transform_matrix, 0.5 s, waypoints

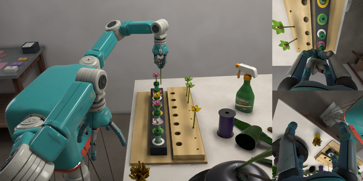R 270 -261 310, 0 0 -100, 0 100 0, 126, tips 0 -73 123, 72 0 123, 0 72 123, -72 0 123. L 362 464 247, -1 1 -100, -59 -81 0, 0, tips 0 4 123, 6 0 122, 0 -9 123, -7 0 123. Base. Camera 562 -931 869, -21 85 -47, 98 20 -7
right matrix: -1.000 0.001 -0.004 0.270 0.001 1.000 0.001 -0.261 0.004 0.001 -1.000 0.310; gripper: 0.126; thumb: 0.000 -0.073 0.123; index: 0.072 0.000 0.123; middle: 0.000 0.072 0.123; ring: -0.072 0.000 0.123
left matrix: 0.808 -0.589 -0.014 0.362 -0.589 -0.808 0.009 0.464 -0.017 0.000 -1.000 0.247; gripper: 0.000; thumb: 0.000 0.004 0.123; index: 0.006 0.000 0.122; middle: 0.000 -0.009 0.123; ring: -0.007 0.000 0.123
base: 0.000 0.000 0.000

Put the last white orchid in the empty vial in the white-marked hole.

right matrix: -1.000 0.000 0.000 0.270 0.000 1.000 0.000 -0.261 0.000 0.000 -1.000 0.310
left matrix: 0.809 -0.588 -0.001 0.337 -0.588 -0.809 -0.009 0.449 0.004 0.008 -1.000 0.239; thumb: 0.000 -0.002 0.119; index: -0.003 0.000 0.117; middle: 0.000 0.003 0.117; ring: 0.002 -0.001 0.118
base: 0.000 0.000 0.001
